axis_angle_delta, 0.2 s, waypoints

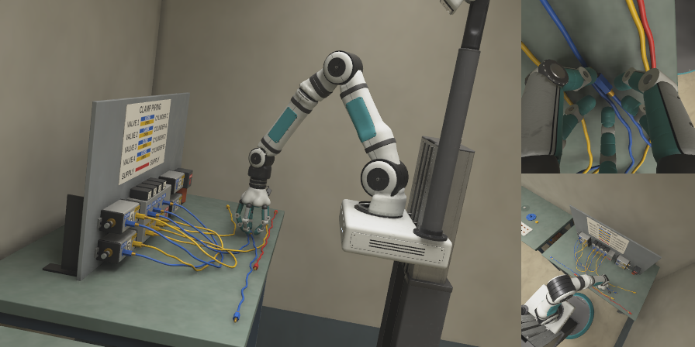R 449 -179 26, -1 0 -100, -29 96 0, 40, tips 0 -34 147, 24 -7 147, 15 20 146, -15 20 147, -23 -7 147. Base. Camera 285 1620 565, 9 -98 -19, -98 -12 15

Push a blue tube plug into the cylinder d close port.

position: -0.4 -0.1 -0.4; rotation: -0.25 -0.58 -0.78 0.1; thumb: 0.0 0.0 0.0; index: -0.1 0.0 0.0; middle: 0.0 0.0 0.0; ring: 0.0 0.0 0.0; little: 0.0 0.0 0.0
base: 0.0 0.0 0.0
